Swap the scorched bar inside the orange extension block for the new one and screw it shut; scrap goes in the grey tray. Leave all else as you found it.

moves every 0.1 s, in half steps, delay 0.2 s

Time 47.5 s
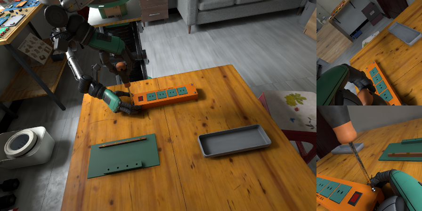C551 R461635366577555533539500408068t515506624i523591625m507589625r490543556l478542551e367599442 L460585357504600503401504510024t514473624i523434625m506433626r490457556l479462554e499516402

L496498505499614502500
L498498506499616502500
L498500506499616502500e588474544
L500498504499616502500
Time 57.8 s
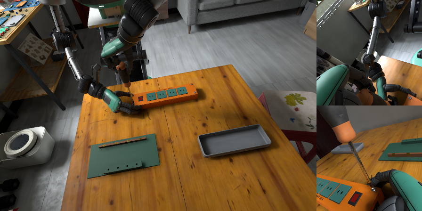C551 R461635366577555533539500408068t515506624i524591625m507589625r490543556l478542551e367599442 L461585359494600500581504441024t514473624i523434625m506433626r490457556l479462554e525528411

L501500498501588498500
L501498498499570497500
L501500498499552497500
L501498498500534496500
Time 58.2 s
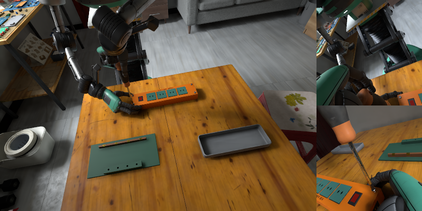C551 R461635366577555533539500408068t515506624i524591625m507589625r490543556l478542551e367599442 L461585358494600504530505405024t514473624i523434625m506433626r490457556l479462554e506529403

hold
L500498500499504497500
hold
hold
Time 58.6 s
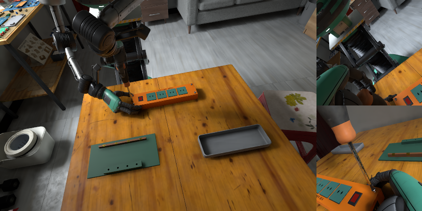C551 R461635366577555533539500408068t515506624i524591625m507589625r490543556l478542551e367599442 L461585358496600504515505401024t514473624i523434625m506433626r490457556l479462554e502529402

L503500499
L503502499498502499500
L500504500
L500506500
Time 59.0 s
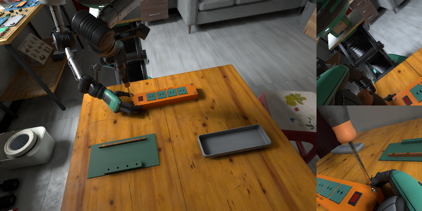C551 R461635366577555533539500408068t515506624i524591625m507589625r490543556l478542551e367599442 L461585358497600503514504401024t514473624i523434625m506433626r490457556l479462554e502529402

L500508500
L500508500
L499506502
hold
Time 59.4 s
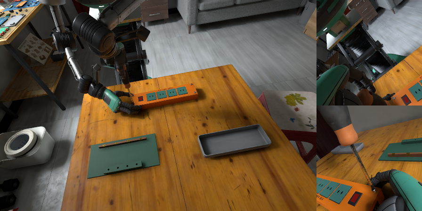C551 R461635366577555533539500408068t515507624i524591625m507589625r490543556l478542551e367599442 L461586358497600503514504401024t514473624i523434625m506433626r490457556l479462554e501530402

hold
hold
L502504501500490500500e508496501
L502504501500480500500e517496505
L502504501500464500500
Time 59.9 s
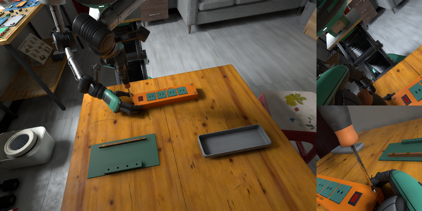C551 R461635366577555533539500408068t515507624i524591625m507589625r490543556l478542551e367599442 L461586358496600503516504401024t514473624i523434625m506433626r490457556l479462554e502529402

Rt503529497 L499504502500450500500
L501504503500434500500e567502520
L500504504500420500500
L502504505500404500500e601496544
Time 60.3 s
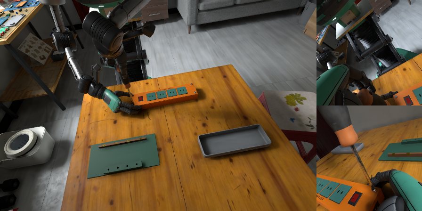C551 R461635366577555533539500408068t515506624i524591625m507589625r490543556l478542551e367599442 L461586358496600502541504409024t514473624i523434625m506433626r490457556l479462554e511529404

L500504504500394500500
L500504504500390500500e600488563
L499504504500388500500
L499506504500388500500e575466566
